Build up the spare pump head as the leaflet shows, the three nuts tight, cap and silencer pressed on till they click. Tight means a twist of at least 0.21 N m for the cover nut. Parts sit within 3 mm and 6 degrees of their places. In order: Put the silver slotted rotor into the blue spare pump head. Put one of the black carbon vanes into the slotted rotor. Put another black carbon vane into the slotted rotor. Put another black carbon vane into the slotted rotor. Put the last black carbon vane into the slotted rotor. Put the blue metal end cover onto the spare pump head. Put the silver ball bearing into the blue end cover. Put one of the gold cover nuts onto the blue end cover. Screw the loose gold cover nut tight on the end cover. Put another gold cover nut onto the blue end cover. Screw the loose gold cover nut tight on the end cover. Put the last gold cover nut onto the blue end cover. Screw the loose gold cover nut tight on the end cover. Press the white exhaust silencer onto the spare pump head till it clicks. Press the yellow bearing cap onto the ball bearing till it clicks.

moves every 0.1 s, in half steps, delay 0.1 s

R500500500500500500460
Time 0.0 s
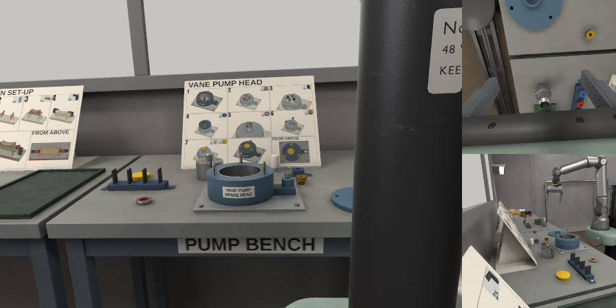C513 R592505408514599506503494600110e564432318

R480498511501504503460
R452496527506510507460
R423504544509516510472
R406522554508520512500
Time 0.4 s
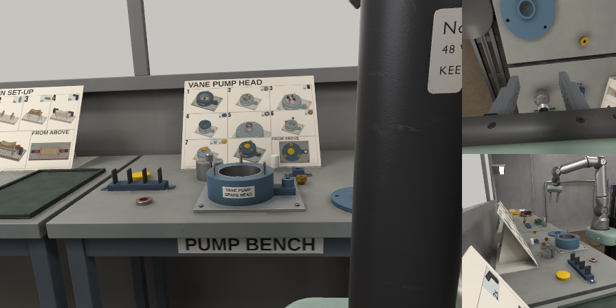C513 R582505413510599509510490599042e564432320

R396534561509522515500
R394538562511522515500
R395538560511522515500
R392538561508524516500
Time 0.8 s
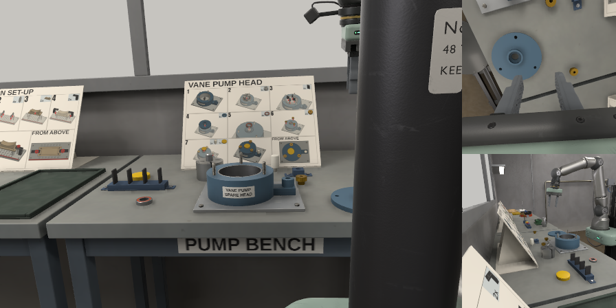C513 R559513427501599515528485595042e563434330

R395538560508524516500
R395538560508522516500
R395538560508522516500
R395538560507522518500
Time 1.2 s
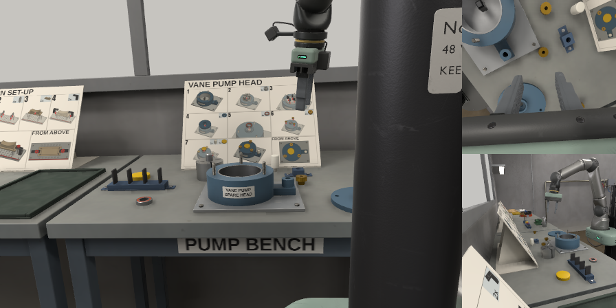C513 R536521440492598521546485587042e560438344

R394538562506522518500
R394538562506522518500
R394540562507522518500
R396538561507520520500
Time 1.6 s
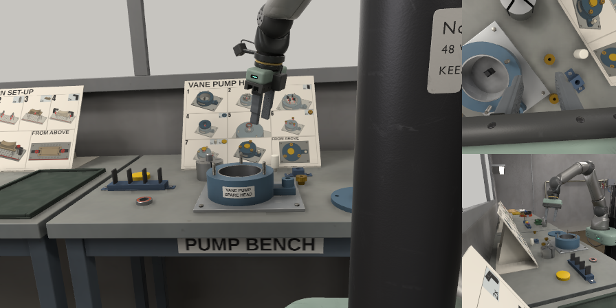C513 R512530454484595527562489578042e553446358

R396538561505520519500
R399538559503520519500
R408542554504518517500
R424546546505516515500
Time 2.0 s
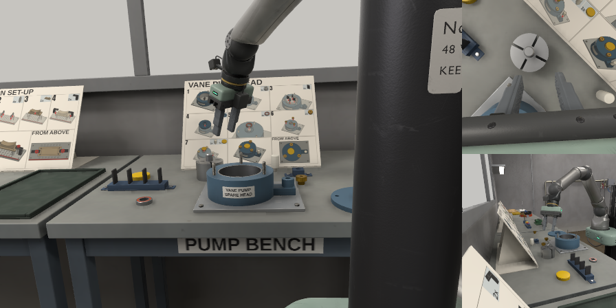C513 R490539466475592531574497567042e543457371

R447544532502512510500
R478540517502506505500
R498528506
hold
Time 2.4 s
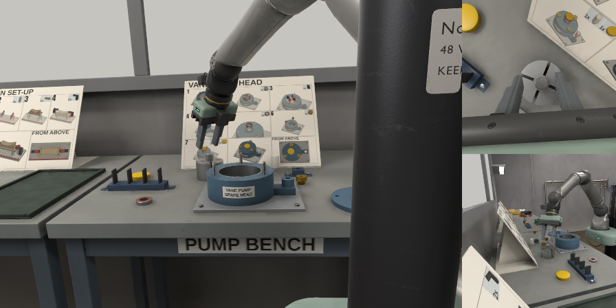C513 R483547470472590534578500563042e539463376

hold
hold
hold
R502518501
R503534499
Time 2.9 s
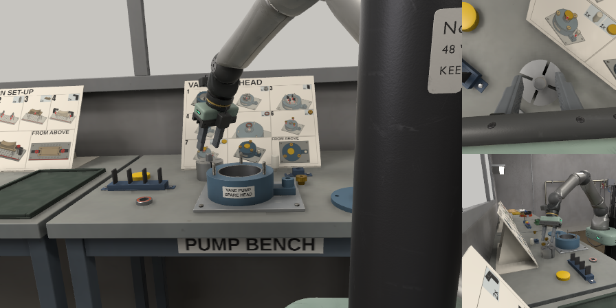C513 R483549470472590534578500563042e539463376

R503536499
R501526498
R501514498
R500506500
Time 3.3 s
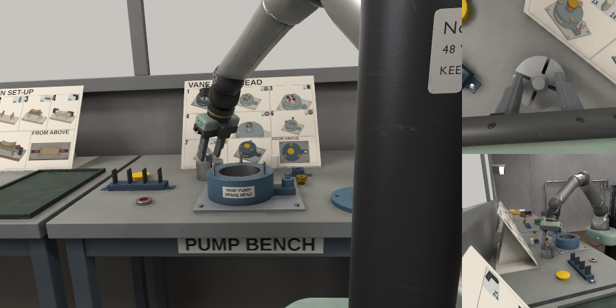C513 R483555470472590534578500563042e539465377

hold
R500502500500500500460
R500500500500500500460
R500500500500500500460
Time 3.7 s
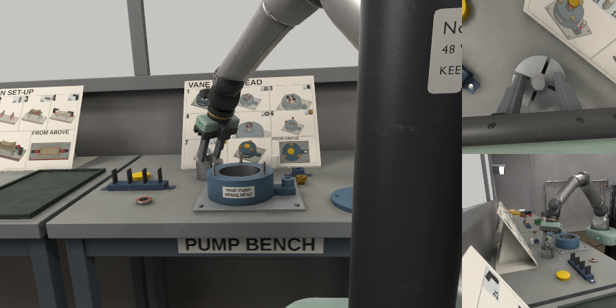C513 R483555470472590534578500563019e539465377

hold
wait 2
R501470498
R502436496
R509404484500504500500
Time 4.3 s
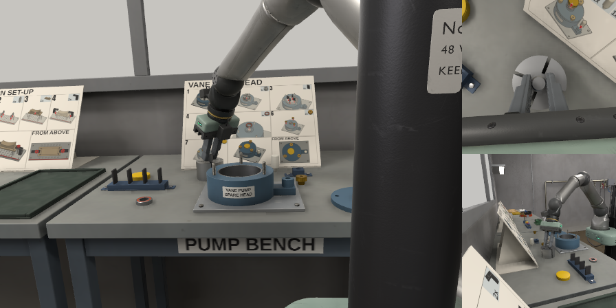C513 R483551470473590534578500563019e539463376

R517396466500508500500
R527406440500512500500
R536428420500516500500
R543452408500520500500
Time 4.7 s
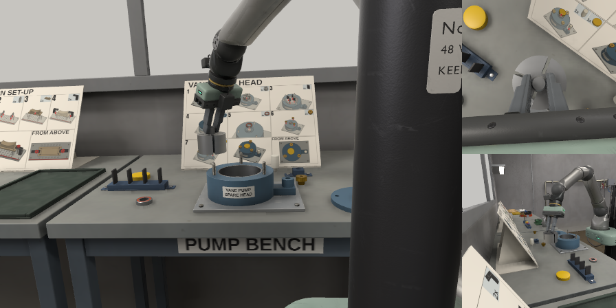C513 R488531460475590536582500557019e543449360

R546470402500522500500
R546486400500520500500
R543502408500520500500
R535526428501516498500
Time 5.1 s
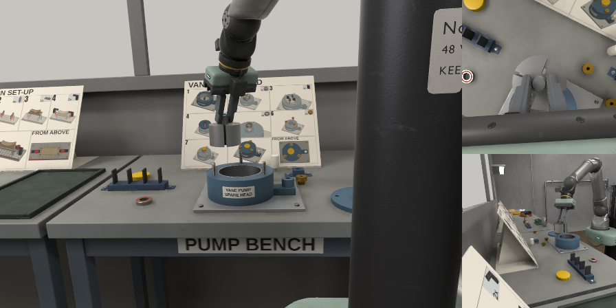C513 R498527439481590539590500544019e548438340

R522546453500510500500
R509546478500504500500
R504534491
R500516496
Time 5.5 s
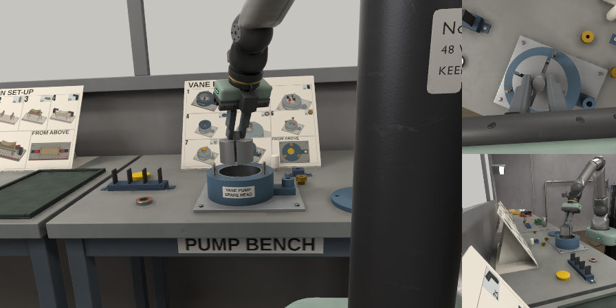C513 R502535430484590541593499538019e548437338

R500502500
hold
hold
R498506499
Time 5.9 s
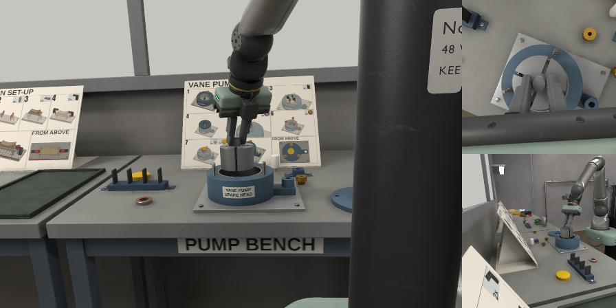C513 R502537430484590541593499538019e548437338

R498516499
R500524500
R501528498
R501536498
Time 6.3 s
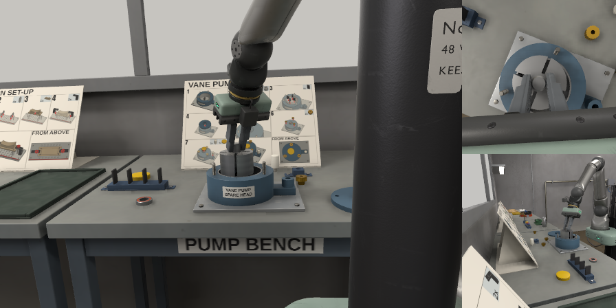C513 R502543430484590541593499538019e546438341

R500540500
R501538498
R501530498
R501514498
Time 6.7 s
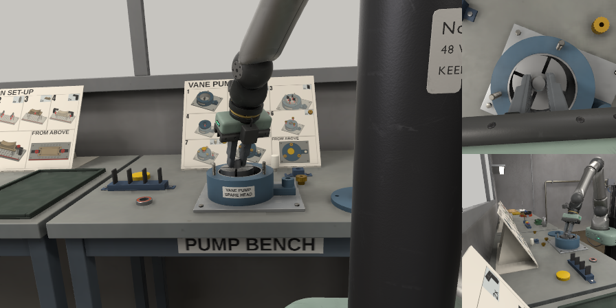C513 R502551430484590541593499538019e544440345

R500502500
hold
hold
R500502500500500500515
hold
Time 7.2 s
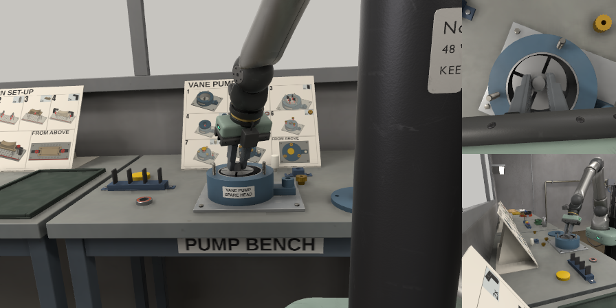C513 R502552430484590541593499538031e544441345

hold
hold
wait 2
R500476500
R493454501500502500500
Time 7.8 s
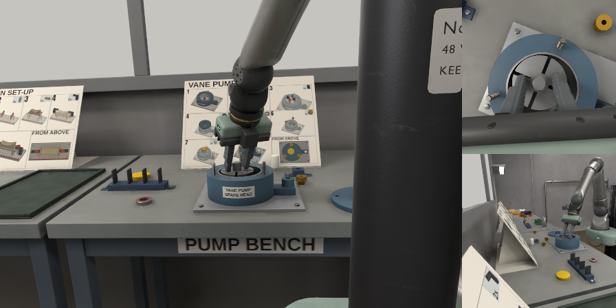C513 R502550430484590541593499538034e544440344

R460448512501506498500
R425458523501512498487
R401478530503516499500
R393494533504518502500
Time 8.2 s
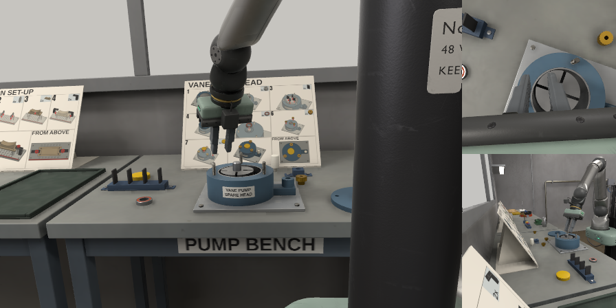C513 R488541435488590543595498530021e537442344

R388504533504520502500
R389506531504520500500
R388506533504518500500
R388506535506518500500
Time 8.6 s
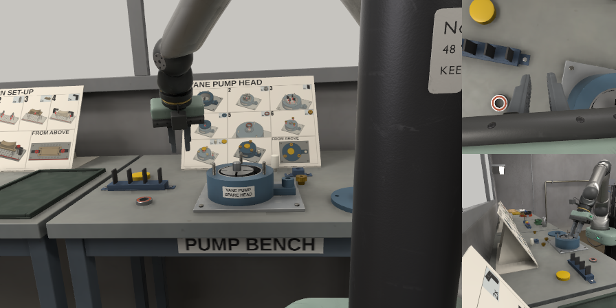C513 R463542442495588546599498515021e518453350

R388506533506518502500
R389508531506518502500
R393510533506518502500
R397510533508516501500
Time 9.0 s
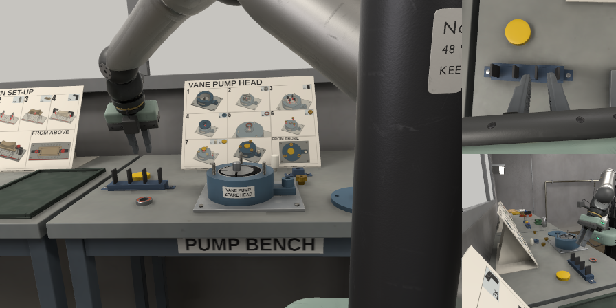C513 R439544449501587550600499501021e500473357

R415514527507512503500
R431520521506510502500
R455524514504506502500
R480532507
